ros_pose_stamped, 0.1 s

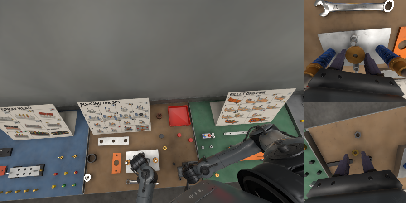R 36 -153 42, 0 0 -100, 42 91 0, 38. L 204 50 64, 0 0 -100, 64 77 0, 57. Base. Head -29 69. Camera 209 -27 996, 32 -17 -93, -48 -88 0
right_pose: {position: {x: 0.0358, y: -0.1530, z: 0.0417}, orientation: {x: 0.214, y: 0.977, z: -0.001, w: 0.001}}
right_gripper: {position: 0.0378}
left_pose: {position: {x: 0.2040, y: 0.0496, z: 0.0637}, orientation: {x: -0.340, y: -0.941, z: -0.001, w: 0.003}}
left_gripper: {position: 0.0566}
base: {forward: 0.0000, left: 0.0000, turn_left: 0.000}
head: {pan: -0.500, tilt: 1.198}

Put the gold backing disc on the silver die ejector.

right_pose: {position: {x: 0.0358, y: -0.1528, z: 0.0417}, orientation: {x: 0.214, y: 0.977, z: 0.000, w: 0.001}}
left_pose: {position: {x: 0.2030, y: 0.0502, z: 0.0508}, orientation: {x: -0.339, y: -0.941, z: -0.001, w: 0.002}}
left_gripper: {position: 0.0441}
